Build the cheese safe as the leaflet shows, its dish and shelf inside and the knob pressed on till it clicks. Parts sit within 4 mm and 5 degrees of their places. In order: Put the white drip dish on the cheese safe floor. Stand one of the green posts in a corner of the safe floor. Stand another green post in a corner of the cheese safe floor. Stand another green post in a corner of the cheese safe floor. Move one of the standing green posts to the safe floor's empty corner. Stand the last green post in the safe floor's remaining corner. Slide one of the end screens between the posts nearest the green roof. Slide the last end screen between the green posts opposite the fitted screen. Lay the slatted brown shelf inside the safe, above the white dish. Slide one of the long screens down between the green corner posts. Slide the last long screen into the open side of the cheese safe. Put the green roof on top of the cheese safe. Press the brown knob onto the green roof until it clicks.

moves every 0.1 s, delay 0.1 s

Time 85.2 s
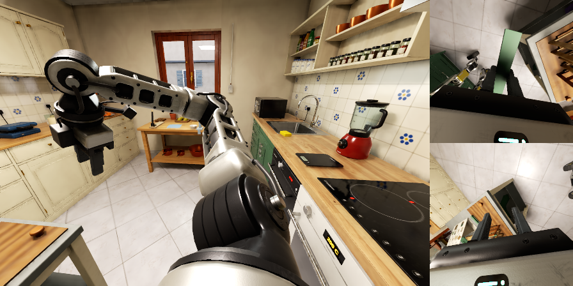C522 R423548328467593518582538456046e499520355 L376571198499600500436500577023e417533142 E420522

B489500513
B489500513
B489499512
B490499512
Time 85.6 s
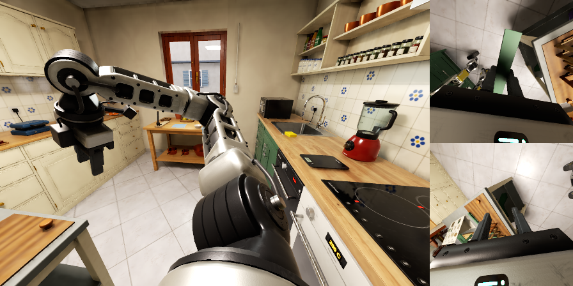C522 R423548328467593518582538456046e499520355 L376571198499600500436500577023e417533142 E420522

B490500512
B490500512
B491500511
B491500510
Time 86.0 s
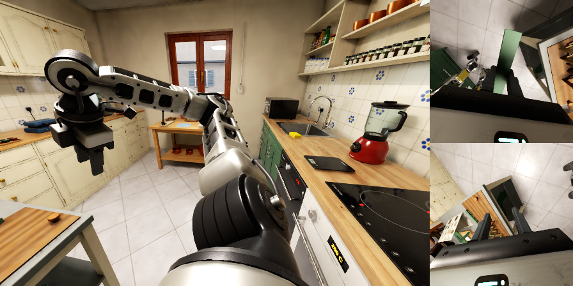C522 R423547328467593518582538456046e499520355 L376571198499600500436500577023e417533142 E420522

B492500510
B492500509
B493500508
B494500507
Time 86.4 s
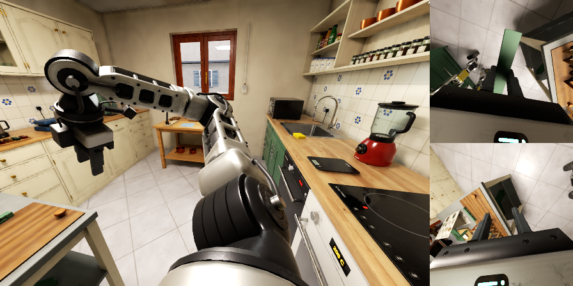C522 R423547328467593518582538456046e499520355 L376571198499600500436500577023e417533142 E420522

B494500507
B495500506
B496500504
B497500503
